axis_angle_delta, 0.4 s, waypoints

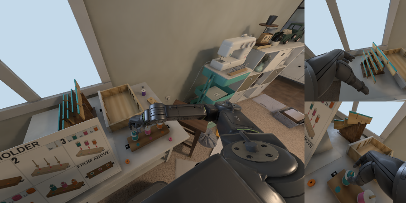R 403 -64 115, -13 30 -95, 93 38 0, 18, tips 13 18 104, 13 60 105, 6 37 62, -8 33 55, -18 33 50. L 490 344 371, 15 -48 -87, -96 -29 0, 81, tips 13 10 103, 18 -89 104, 3 -90 105, -11 -90 102, -24 -88 86. Base. Head -26 46. Camera 125 -34 603, 63 -31 -72, -44 -90 0

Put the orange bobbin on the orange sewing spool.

right position: -1.5 4.4 3.6; rotation: -0.67 -0.17 -0.72 1.0; gripper: 1.7; thumb: 0.0 0.0 0.0; middle: 0.0 0.0 0.0; ring: 0.0 0.0 -0.1; little: 0.0 0.0 0.0
left position: 0.0 0.0 0.0; rotation: 0.84 0.54 0.07 0.1; index: 0.0 0.0 0.0; middle: 0.0 0.0 0.0
base: 0.0 0.0 0.0
head: -0.2 0.0
